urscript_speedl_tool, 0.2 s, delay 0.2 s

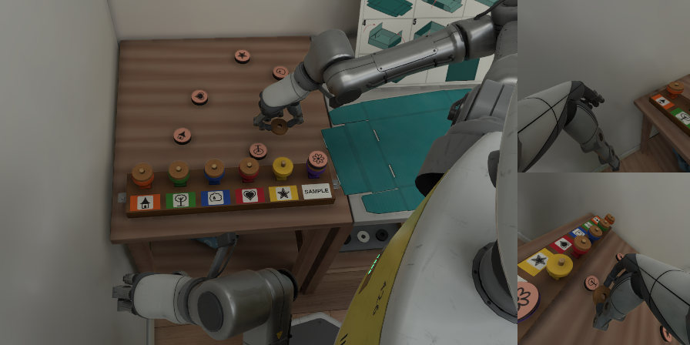R 112 869 643, 11 99 3, -98 11 -14, 21, tips 15 24 123, 18 74 123, 7 48 67, -11 47 60. L -105 791 242, -3 94 35, 100 2 4, 104, tips 9 10 133, 25 -112 135, 6 -113 135, -11 -113 131. Base. Camera 1718, 6 86 51, 100 -7 0

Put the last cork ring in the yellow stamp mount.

speedl(in_tool([0.141, 0.030, -0.072, 0.07, -0.02, -0.67]), a=5) # right
rq_move(241) # right
set_thumb([0.000, 0.000, 0.000]) # right
set_index([0.000, 0.000, 0.000]) # right
set_middle([0.000, 0.000, 0.000]) # right
set_ring([0.000, 0.000, 0.000]) # right
speedl(in_tool([0.000, 0.000, 0.000, 0.00, 0.00, 0.00]), a=5) # left
rq_move(0) # left
set_thumb([0.000, 0.000, 0.000]) # left
set_index([0.000, 0.000, 0.000]) # left
set_middle([0.000, 0.000, 0.000]) # left
set_ring([0.000, 0.000, 0.000]) # left
set_base([0.000, 0.000, 0.00])
